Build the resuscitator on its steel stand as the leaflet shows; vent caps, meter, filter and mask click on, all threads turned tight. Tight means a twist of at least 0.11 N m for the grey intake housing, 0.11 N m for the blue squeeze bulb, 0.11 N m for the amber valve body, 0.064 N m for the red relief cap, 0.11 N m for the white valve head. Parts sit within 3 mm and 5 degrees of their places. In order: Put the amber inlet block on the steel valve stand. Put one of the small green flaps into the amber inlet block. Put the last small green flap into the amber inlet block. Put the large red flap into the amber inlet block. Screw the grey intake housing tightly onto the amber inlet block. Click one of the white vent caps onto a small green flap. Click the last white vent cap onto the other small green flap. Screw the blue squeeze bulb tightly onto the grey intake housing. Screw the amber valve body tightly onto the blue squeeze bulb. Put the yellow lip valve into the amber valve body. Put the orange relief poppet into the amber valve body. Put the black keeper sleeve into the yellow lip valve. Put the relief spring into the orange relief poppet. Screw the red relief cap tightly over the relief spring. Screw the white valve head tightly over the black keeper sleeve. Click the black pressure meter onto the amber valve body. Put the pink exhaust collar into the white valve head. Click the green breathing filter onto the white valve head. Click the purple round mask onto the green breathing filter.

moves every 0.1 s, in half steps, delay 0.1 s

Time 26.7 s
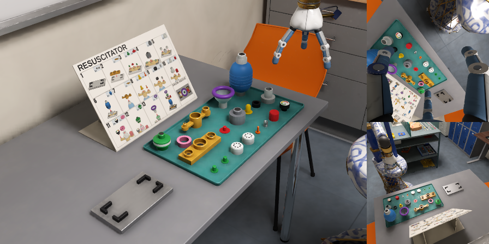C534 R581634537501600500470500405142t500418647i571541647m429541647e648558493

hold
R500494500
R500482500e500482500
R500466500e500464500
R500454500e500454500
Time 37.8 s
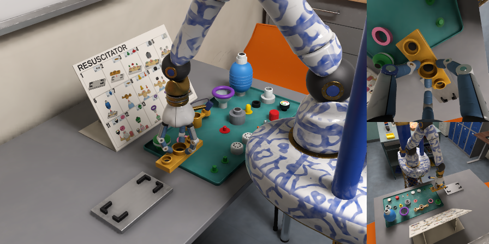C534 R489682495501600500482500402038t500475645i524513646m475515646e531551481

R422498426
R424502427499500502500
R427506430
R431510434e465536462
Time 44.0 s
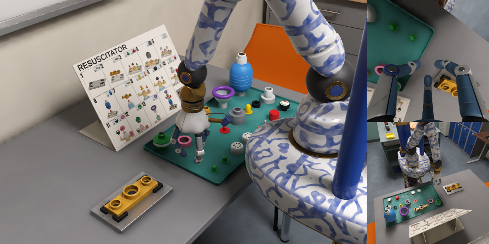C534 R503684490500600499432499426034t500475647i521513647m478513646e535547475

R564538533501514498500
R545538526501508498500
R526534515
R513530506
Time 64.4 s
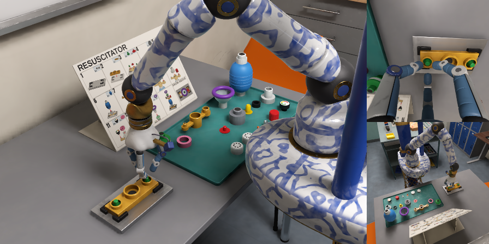C534 R467687478500600500408500462023t500480646i517510646m483509646e518563459

R500498500
hold
hold
R500492500t500494500i505503500m495503500
R500482500
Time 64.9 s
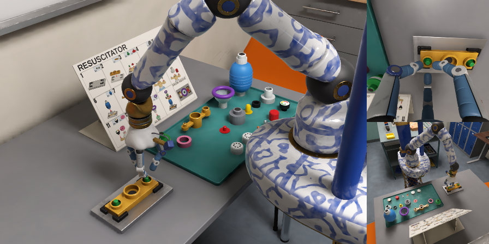C534 R467686478501600500408500462023t500480646i517510647m483510646e518562459

R503470502
R506462506
R517462521
R532468538501502498500
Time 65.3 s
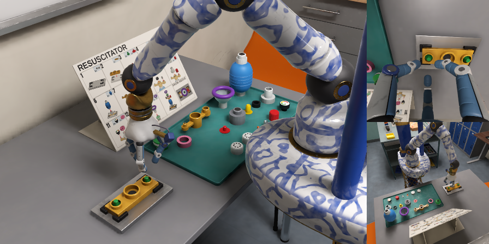C534 R468680479500600500408500462034t500474646i521512647m478512646e521559459

R548476558e526474522
R560482572500504500500e528474531
R567490580
R572496587500504500500
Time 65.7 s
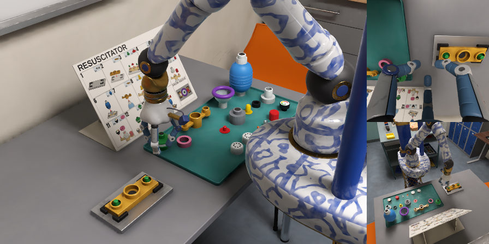C534 R479675492500600500407500464034t500474646i522512647m478512646e527553464

R572500587501504498500
R574504588501504498500
R572508587501504498500
R572512587501504498500
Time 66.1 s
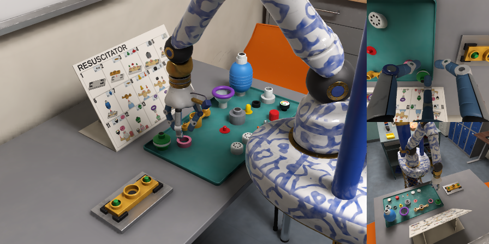C534 R495675510500600500406500466034t500474646i522512647m478512646e533549475

R573514585501504498500e507502548
R573518585501504498500e504506551
R570524585501504498500e504512558
R570528583501504498500e504516563
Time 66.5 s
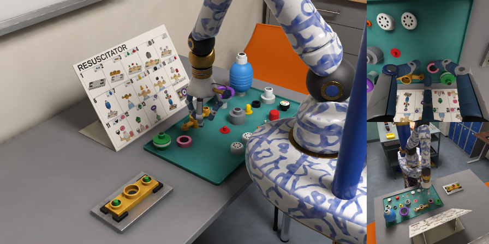C534 R510679528501600500405501469034t500474646i522512647m478512646e535549486

R568534579501504498500e503520567
R560538572e502524569
R548544558e500530565
R534546542e499530555
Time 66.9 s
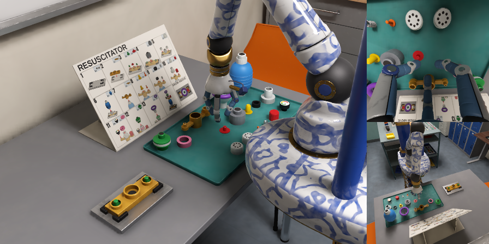C534 R524686544501600499404501471034t500474646i522512647m478512646e536553501

R521540523502502501500e497526541
R509532511
R502522504
R500514500
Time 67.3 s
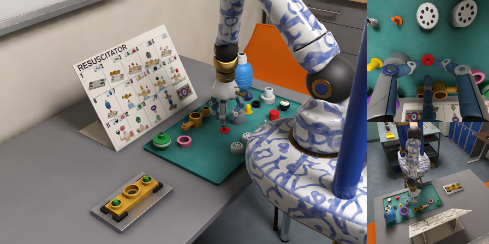C534 R528695548501600500404501472034t500474646i522512647m478512646e535559511

hold
hold
hold
R501506498t500504500i496498500m504498500
R501512498
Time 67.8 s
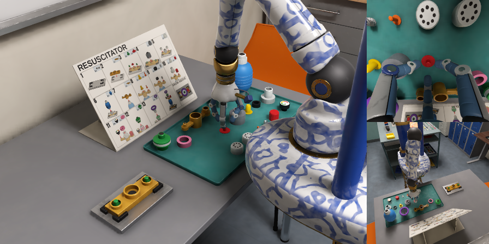C534 R528696548501600500404501472034t500474646i522512647m478512646e535560512

R501518498t500504500i496498500
R500520500t500504500i496497500m504498500
R500518500t500504500i496497500m504498500
R500514500t500504500i496497500
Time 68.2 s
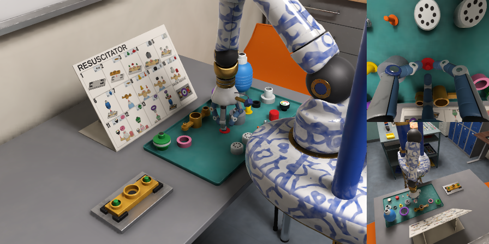C534 R528699548501600500404501472025t500479646i517510647m482510646e534562514

R500508500t500504500i495498500m504498500
Rt500504500i495498500m504498500
Rt500504500i495498500m504498500
Rt500504500i495497500m504498500
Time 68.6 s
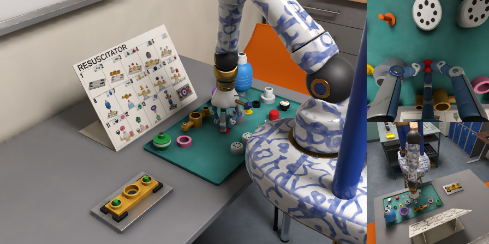C534 R528701548501600500404501472014t500484646i512507647m486508646e534564516

Rt500504500i495497500m504498500
Rt500501499i497498498m502498499
Rt500506497i491495494m508495495
Rt500511494i486491490m514492491
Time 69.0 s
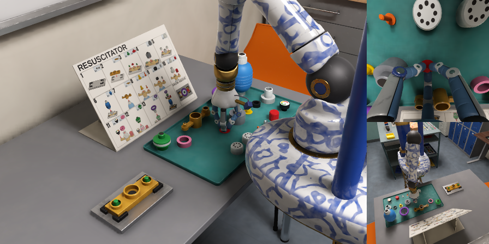C534 R528701548501600500404501472009t500487647i509506648m488507647e534564516

R500498500t500513494i485491490m516492490
R500492500
R500482500t500511494
R496468495
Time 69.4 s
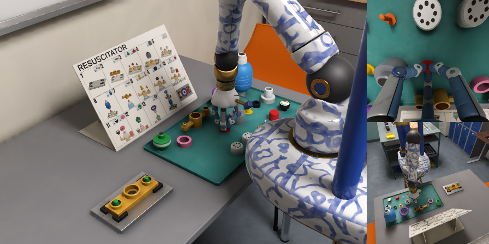C534 R528701548501600500404501472006t500488646i508505646m490506646e534563515

R490454486
R476446472
R461444454
R448450437
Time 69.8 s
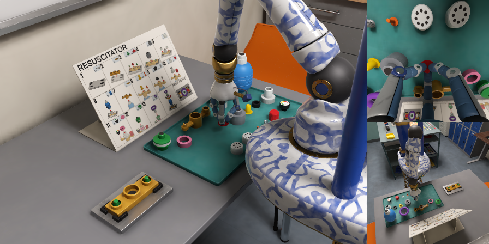C534 R525692545501600500404501472006t500488646i508505646m490506646e535557508

R439458426498502499500
R432466421497504501500
R430472417e488488427
R432478418
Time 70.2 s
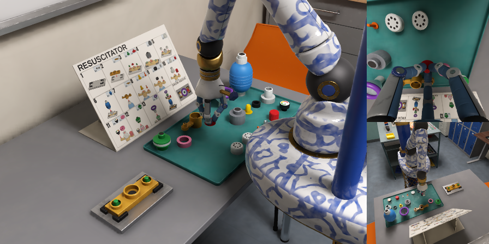C534 R512682530501600500404501473006t500488646i508505646m490506646e534551492

R430480417500502500500
R430484417500504500500
R430488417497504501500
R430492417
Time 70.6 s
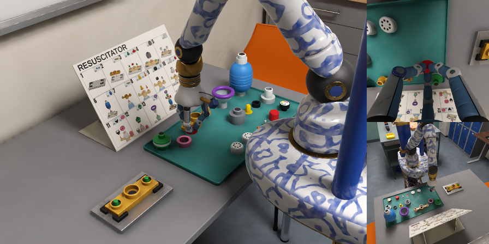C534 R498678513501600500403501475006t500488646i508505646m490506646e531550477

R429494416499502502500
R430496417e481518446
R430500415499502502500
R430504415499504502500
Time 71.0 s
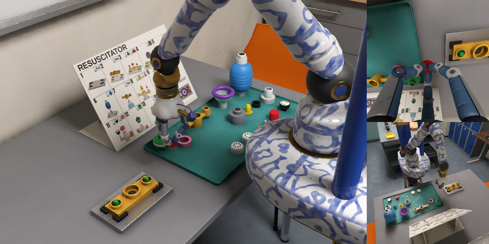C534 R482677495501600500403501477006t500488646i508505646m490506646e528553466

R429508416
R432512418
R437518425497502501500
R449524440e472538467
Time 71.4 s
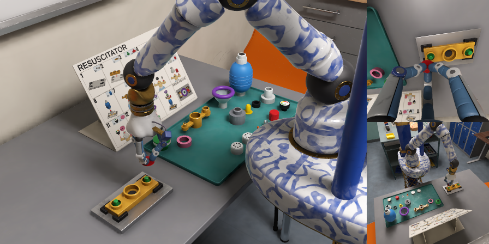C534 R467679478501600500402501478006t500488646i508505646m490506646e522559457

R461528454
R477530470
R489528488
R497520498
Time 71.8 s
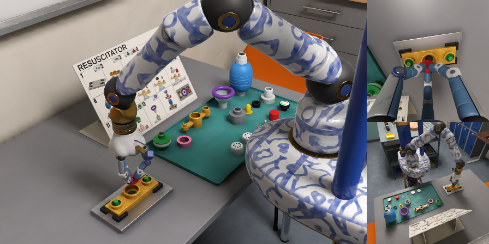C534 R458684467501600499402501479006t500488646i508505646m490506646e516567451

R500512500
hold
hold
hold
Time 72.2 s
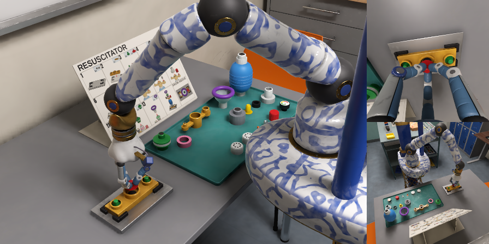C534 R458688467501600499402500479006t500488646i508505646m490506646e515569451

R500500500
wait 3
R502504501503500499500
R501508503
R499510502
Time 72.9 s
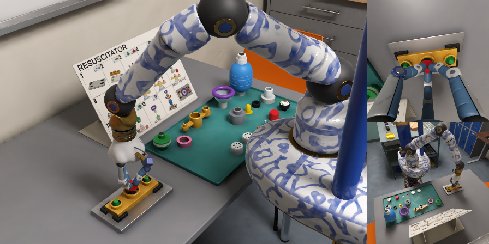C534 R458688467501600500402501479006t500488646i508505646m490506646e515569451

R501510503
R502510501
R502510501
R497506501t500511494i487490491m515491491
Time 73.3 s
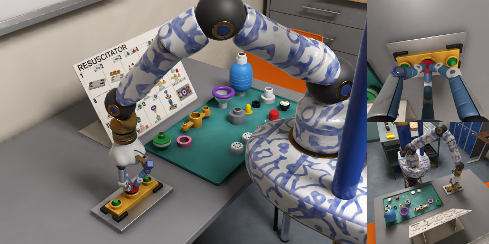C534 R458690467501600500402501479006t500488646i508505646m490506646e514570451

R494502498
R496502495
R499502494
R503500495
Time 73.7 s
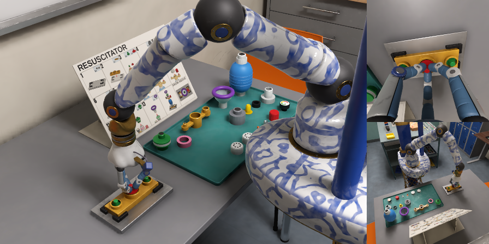C534 R457691467501600500402501479006t500488646i508505646m490506646e513571450

R506500499
R503500502
R501502506
R498502503
